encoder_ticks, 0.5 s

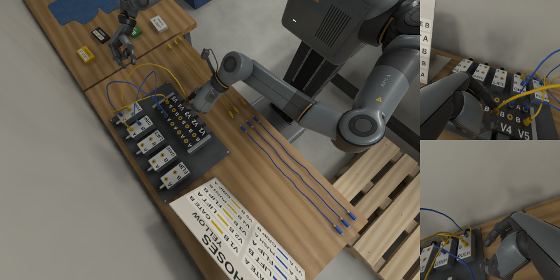R joints 24 70 -16 86 93 -48 48, 668 -407 154, 20 76 -62, 89 -41 -21, 10, tips 17 28 123, 25 65 124, 6 44 75, -13 40 67. L joints 72 36 -80 110 30 -71 149, 581 -115 146, 22 -65 -73, -84 -50 20, 0, tips 17 -35 123, 24 -57 125, 6 -45 63, -14 -43 56. Torso joints 633. Base. Camera 729 240 754, -18 -29 -94, -78 62 -5
2318,2842,1870,3022,3102,1503,2600,10,17,28,123,25,65,124,6,44,75,-13,40,67,2863,2462,1137,3300,2385,1245,3743,0,17,-35,123,24,-57,125,6,-45,63,-14,-43,56,633,0,0,2048

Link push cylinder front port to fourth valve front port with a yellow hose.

1972,2895,2152,3143,3334,1507,2450,10,17,28,123,25,65,124,6,44,74,-13,40,67,2859,2429,1136,3189,2408,1355,3682,0,20,-44,120,23,-47,121,6,-45,63,-13,-42,57,632,0,0,2048
